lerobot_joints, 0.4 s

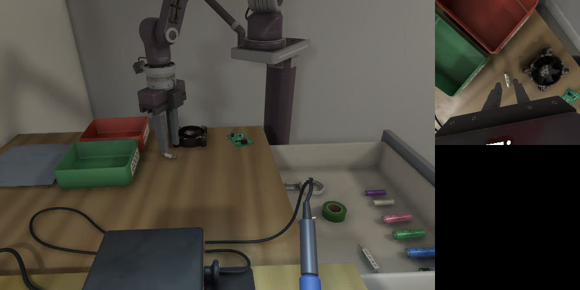R joints -7 56 -8 103 18 23 69, 506 -31 818, 0 0 -100, -99 -12 0, 31. Camera 951 466 1163, -69 -54 -48, -60 80 -3
{"j1.pos": -7.2, "j2.pos": 55.6, "j3.pos": -8.0, "j4.pos": 102.7, "j5.pos": 17.7, "j6.pos": 23.0, "j7.pos": 69.4, "grip.pos": 28}

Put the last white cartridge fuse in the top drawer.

{"j1.pos": -7.0, "j2.pos": 56.5, "j3.pos": -7.9, "j4.pos": 102.6, "j5.pos": 17.8, "j6.pos": 22.0, "j7.pos": 69.1, "grip.pos": 28}
